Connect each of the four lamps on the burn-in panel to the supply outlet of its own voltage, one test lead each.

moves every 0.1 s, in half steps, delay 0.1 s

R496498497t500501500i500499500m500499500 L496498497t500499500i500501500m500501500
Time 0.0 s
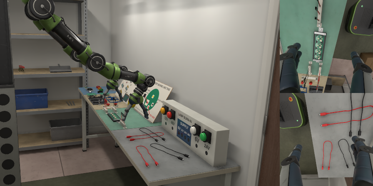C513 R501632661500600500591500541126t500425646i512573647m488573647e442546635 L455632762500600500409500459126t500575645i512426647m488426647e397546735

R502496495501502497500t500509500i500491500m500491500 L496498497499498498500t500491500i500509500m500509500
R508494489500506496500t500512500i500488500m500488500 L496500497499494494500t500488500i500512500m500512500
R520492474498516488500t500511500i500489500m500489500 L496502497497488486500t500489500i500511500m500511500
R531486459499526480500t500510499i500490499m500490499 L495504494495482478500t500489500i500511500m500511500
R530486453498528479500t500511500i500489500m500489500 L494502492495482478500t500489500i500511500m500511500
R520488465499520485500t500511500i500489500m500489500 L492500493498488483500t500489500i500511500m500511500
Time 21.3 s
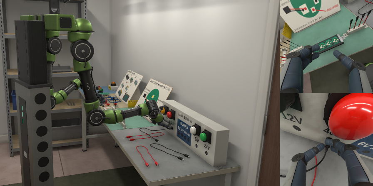C513 R552656694571563531559470425016t500484644i512512645m488521645e441624637 L436641770574565519496532405036t500527646i512474646m488474646e349624708

R454484472495542507500t500490502i500514502m500508501
R459490469493558508500m500503501
R463496472491570509500m500501500
R466500473491574509500t500497500
R468500474492576506500
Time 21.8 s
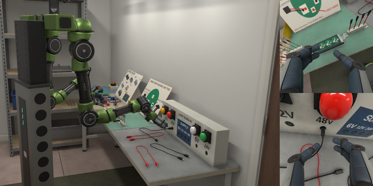C513 R544655688573568499528469409035t500474646i512525647m488526646e432625635 L436641770574565519496532405036t500527646i512474646m488474646e349624708

R468504474493578504500
R467506472493578499500
R467508472494578496500
R469510471496578493500
R472512472498578492500
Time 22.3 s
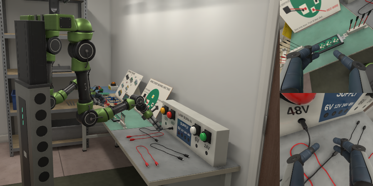C513 R538657681561568459478464409036t500473645i512526647m488526646e432625637 L436641770574565519496532405036t500527646i512474646m488474646e349624708

R476512474500572491500
R478510475502564490500
R482512478502554490500
R485512480501544493500
R490512485500530496500
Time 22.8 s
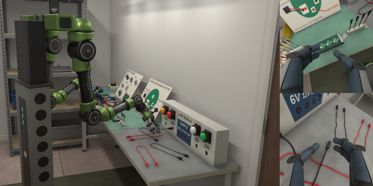C513 R533659676541565436439467427036t500473645i512526647m488526646e435624641 L436641770574565519496532405036t500527646i512474646m488474646e349624708

R494512488499520498500
R498510492
hold
R498502496
hold
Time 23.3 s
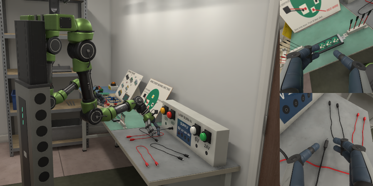C513 R533661675536564433433468433036t500473645i512526647m488526646e437624642 L436641770574565519496532405036t500527646i512474646m488474646e349624708

hold
R500504496t500505500i500495500m500496500
R503512492
R504520487500502500500t500505500i500495500m500496500
R506526486t500505500i500495500m500496500
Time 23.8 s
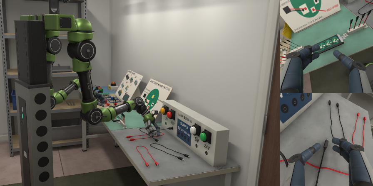C513 R533663674536564432433467433027t500478645i512521647m488522646e437624642 L436641770574565519496532405036t500527646i512474646m488474646e349624708

R504528487t500505500i500495500m500496500
R503528489m500496500
R501522493t500502499i500498499m500499500
R500518496t500507498i500495499m500495499
Rt500500501i500499500m500498500
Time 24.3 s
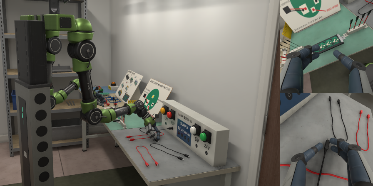C513 R534668672536564432432468434016t500484645i512516646m488518646e436624642 L436641770574565519496532405036t500527646i512474646m488474646e349624708

Rt500499501i500501500
Rt500496502i500502501
Rt500501501i500497500m500497500
Rt500503501m500496500
Ri500495500m500496500
R497504495500502500500t500504500i500495500m500496500
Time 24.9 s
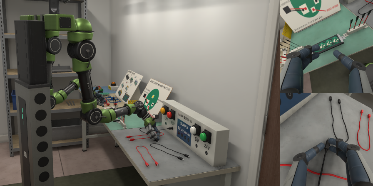C513 R534668672536564432432468434008t500488645i512513646m488514646e437624642 L436641770574565519496532405036t500527646i512474646m488474646e349624708

R497504495t500505500m500496500
Rt500499500i500495500m500501500
Rt500499500i500495500m500501500
Ri500495500
Rt500505498i500498498m500495498
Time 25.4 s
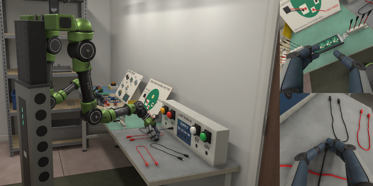C513 R534668672536564432432468434004t500489645i512506647m488514647e437624642 L436641770574565519496532405036t500527646i512474646m488474646e349624708

Rt500513495i500493496m500488496
Rt500521489i500488492m500482492
Rt500520489i500488493m500480491
Rt500517490i500490495
Rt500516492m500479491
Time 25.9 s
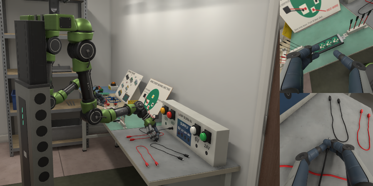C513 R534669672536564432432468434000t500494643i512500642m488514646e437624642 L436641770574565519496532405036t500527646i512474646m488474646e349624708

hold
hold
R499490498
R500478496501496502500
R511464490501486506500t500514493i500494497m500480492
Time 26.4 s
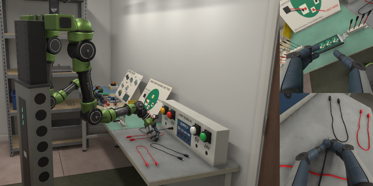C513 R534668672536564432432468434000t500494643i512500643m488514647e436624642 L436641770574565519496532405036t500527646i512474646m488474646e349624708

R522458482499474512500t500508497i500498499m500485494
R536460470499460516500t500504499i500501501m500488496
R547466460501446520500m500488495
R554470452505438518500
R557472448509434513500t500507497i500499499m500488495
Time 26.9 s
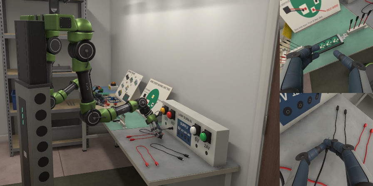C513 R541661666546569444457462418000t500492645i512501644m488513647e435625638 L436641770574565519496532405036t500527646i512474646m488474646e349624708

R557474446512432510500t500509496i500497498m500486494
R558476443513430504500t500507497i500499499m500488495
R558480443516426501500t500508497i500498499m500487495
R560486442518424495500t500506498i500499500
R560490442520424492500
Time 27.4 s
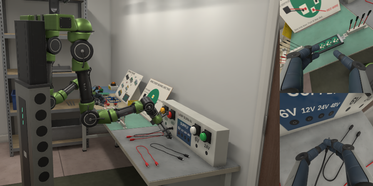C513 R554657655562575478504469405000t500492645i512501644m488513647e436625635 L436641770574565519496532405036t500527646i512474646m488474646e349624708

R558494443522424486500t500509496i500497499m500486494
R552494448523428484500t500508496i500498499m500487495
R546492454522436482500t500509496i500498499m500486495
R537492463520448483500t500511495i500496498m500484494
R530494471517460485500t500510496i500497499m500485494
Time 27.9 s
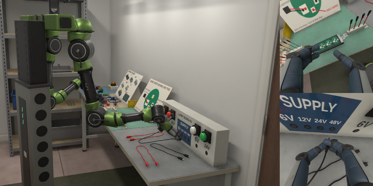C513 R565656646570568522546480413000t500492645i512501644m488513647e448622630 L436641770574565519496532405036t500527646i512474646m488474646e349624708

R525498483512472489500t500506498i500499500m500488495
R520500492507482492500
R512500498t500507497
hold
R501498502
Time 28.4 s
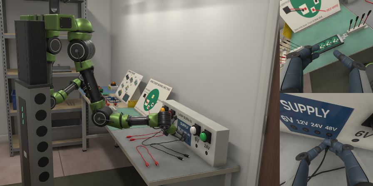C513 R569656644570563535556482419000t500492645i512501644m488513647e455620627 L436641770574565519496532405036t500527646i512474646m488474646e349624708

hold
hold
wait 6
R501502502501494497500
R504506503501488497500
R509506504502488495500
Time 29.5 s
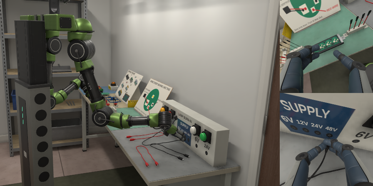C513 R569656644569562536558482421000t500492645i512501644m488513647e456620627 L436641770574565519496532405036t500527646i512474646m488474646e349624708

R511504503501490497500
R512502505501494497500
R512500505
R512498505
R511498503
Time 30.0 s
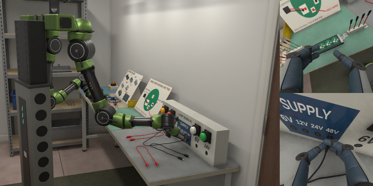C513 R572657645569561540561481423000t500492645i512501644m488513647e460619626 L436641770574565519496532405036t500527646i512474646m488474646e349624708

R509498504t500508497i500498499m500487495
R509498504t500510496i500497498m500485494
Rt500513494i500495497m500484493
Rt500515493i500494497m500482492
Rt500517491i500493496m500481491
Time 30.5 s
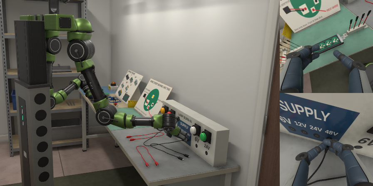C513 R573657645569561540561481423000t500492645i512500643m488512646e461618626 L436641770574565519496532405036t500527646i512474646m488474646e349624708

Rt500519490i500492495m500479490
R504498503t500518490
Rt500518491
R506498504
R510500506
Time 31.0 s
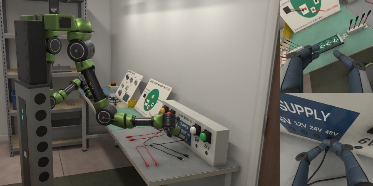C513 R573657646568561540561481423000t500493644i512498642m488512646e461618626 L436641770574565519496532405036t500527646i512474646m488474646e349624708

R514500509
R518500509
R518498509
hold
R512498505
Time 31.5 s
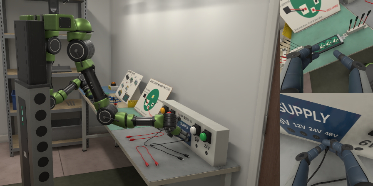C513 R574658646568561540561482423000t500493644i512498642m488512646e462617626 L435640770574565519496532405036t500527646i512474646m488474646e349624708

R512498505
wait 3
R504498503t500509496i500496498m500489496
R496498502t500501500i500499500m500499500
R494498501500498500500t500499500i500502500m500501500
R494498501t500497500i500503500m500502500
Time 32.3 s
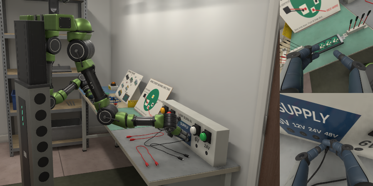C513 R574658646569561540561481423000t500492645i512499643m488514646e462618626 L436641770574565519496532405036t500527646i512474646m488474646e349624708

R493498499t500496500i500504500m500502500
R489496497t500500499i500500499m500498500
R483490493t500492500i500512501m500507499
R478482491500502500500t500491501i500515503m500508500
R471474483498510501500i500515503m500509499
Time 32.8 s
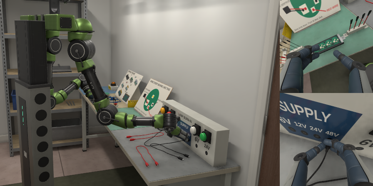C513 R573657646568561540562482424009t500486644i512506643m488518646e460618626 L436641770574565519496532405036t500527646i512474646m488474646e349624708

R467470474496522502500t500494501i500510503m500504500
R473476465491542505500t500492500i500511501m500505500
R479486459488558508500t500493500i500509501m500501500
R489494456485568510500
R493498456485574510500
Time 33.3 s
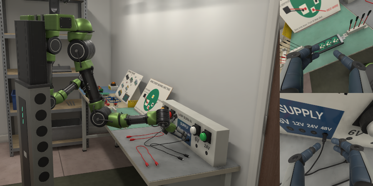C513 R568653639573565520543479412033t500475645i512523646m488526646e449622628 L436641770574565519496532405036t500527646i512474646m488474646e349624708

R498502456484578508500
R501506454485578506500
R502510452486578503500
R503514449487576500500
R504516455489570497500
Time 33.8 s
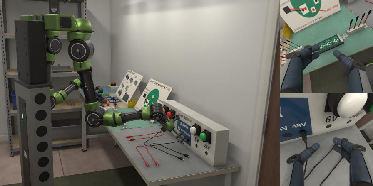C513 R568655628567569474493471405035t500473645i512525646m488526646e444623632 L436641770574565519496532405036t500527646i512474646m488474646e349624708

R503518462492562493500
R506520472494552492500
R505520479495542491500
R506520486497528495500
R504518491500518496500
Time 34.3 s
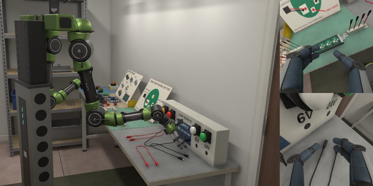C513 R569659621554565446456467416035t500473645i512525646m488526646e445623633 L436641770574565519496532405036t500527646i512474646m488474646e349624708

R504512494
hold
hold
hold
hold
R501506497t500505500i500496500m500493500
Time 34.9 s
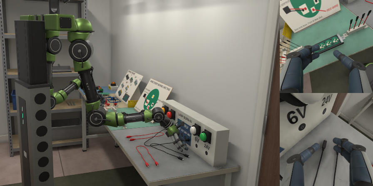C513 R570661620551565443451468419035t500473645i512525646m488526646e446623633 L436641770574565519496532405036t500527646i512474646m488474646e349624708

R503512496m500491500
R508520494i500496500m500496500
R511526495497498499500t500505500i500496500m500496500
R511528495t500505500i500496500
R506528495i500496500
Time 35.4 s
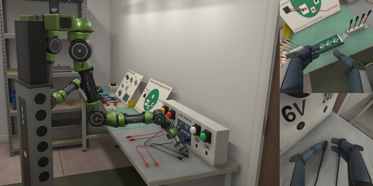C513 R572665619552564443451467419021t500481645i512520646m488518646e448623633 L436641770574565519496532405036t500527646i512474646m488474646e349624708

R504520495t500504498i500497499m500497499
R501516497t500501500i500498500m500499500
R500508500t500504499i500498500m500497500
Rt500507498i500494499m500494499
Rt500510496i500492497m500492497
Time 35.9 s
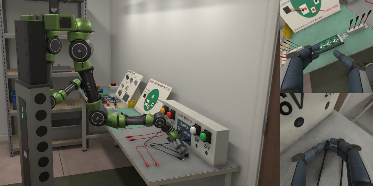C513 R573668619552564443451467419012t500486644i512515646m488515646e449622633 L436641770574565519496532405036t500527646i512474646m488474646e349624708

Rt500500502i500498501m500498501
Rt500494503i500498502m500502501
hold
Ri500496500
Ri500494499
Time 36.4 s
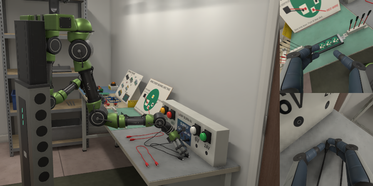C513 R572668619552564443451467419008t500488644i512511647m488515646e449622633 L436641770574565519496532405036t500527646i512474646m488474646e349624708

Ri500494500m500501500
Ri500495500
Rt500502500i500498499m500496499
Rt500511495i500492495m500489496
Rt500518491i500487492m500483493
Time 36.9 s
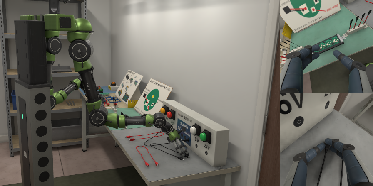C513 R572669619552564443451467419002t500490644i512504645m488514646e449622633 L436641770574565519496532405036t500527646i512474646m488474646e349624708

Rt500518491i500487493m500482493
Rt500514493m500481492
hold
hold
R497490499
R497478499501496502500
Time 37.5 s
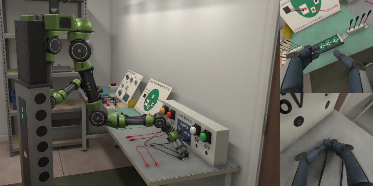C513 R572669619552564443452467419000t500494642i512499643m488514646e449622633 L436641770574565519496532405036t500527646i512474646m488474646e349624708

R500468500499484503500t500511495i500493497m500483493
R501464502496468506500t500505498i500498499m500487495
R503466501497448508500t500501500i500501500m500490496
R504468503498434510500t500502500
R505470504504422507500t500506498i500498499m500489496
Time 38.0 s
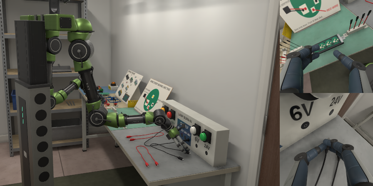C513 R573663619561566456474464410000t500491643i512501643m488513646e448622632 L436641770574565519496532405036t500527646i512474646m488474646e349624708

R505470506505418502500t500509496i500496498m500488495
R505472504508416498500t500511495i500494498m500487495
R505474504509416495500t500513494i500493497m500485494
R504478503509422495500t500514493i500492496m500483493
R504480503508430494500t500515492i500491495m500482492
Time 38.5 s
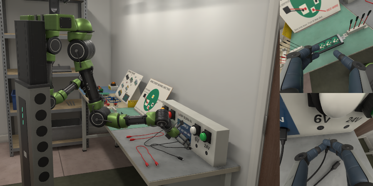C513 R575658621575566499527468409000t500493643i512499643m488513646e454621626 L436641770574565519496532405036t500527646i512474646m488474646e349624708

R502486504508444494500t500515492m500481491
R503488505506454495500t500513494i500493497m500482493
R505492506505468497500t500510495i500495497m500484493
R507494505504480498500t500504499i500499500m500489496
R506498504502490499500t500503499i500501500m500490496
